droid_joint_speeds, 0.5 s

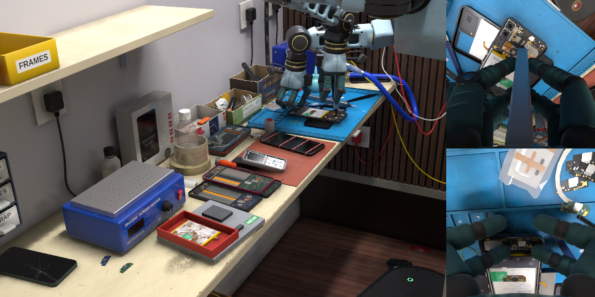R joints 43 3 -56 65 33 -86 124, 510 -12 8, 9 2 -100, 23 -97 0, 25, tips 19 -21 109, 19 20 109, -19 19 108, -19 -19 108. L joints 93 7 -118 99 -97 65 -127, 380 -19 77, 8 4 -100, -75 66 -3, 7, tips 19 13 131, 19 -10 131, -19 -5 130, -19 5 130. Torso joints 690. Base. Camera -528 1255 645, 66 -62 -42, -70 -71 -5

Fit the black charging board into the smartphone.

[0.01, 0.01, 0.01, 0.06, 0.01, -0.06, 0.01, 0.78, 0.000, 0.000, 0.000, 0.000, 0.000, 0.000, 0.000, 0.002, 0.000, 0.000, 0.000, 0.000, 0.00, 0.00, 0.00, 0.00, 0.00, 0.00, 0.00, 1.00, 0.000, 0.000, 0.000, 0.000, 0.000, 0.000, 0.000, 0.000, 0.000, 0.000, 0.000, 0.000, 0.000, 0.000, 0.000, 0.000]
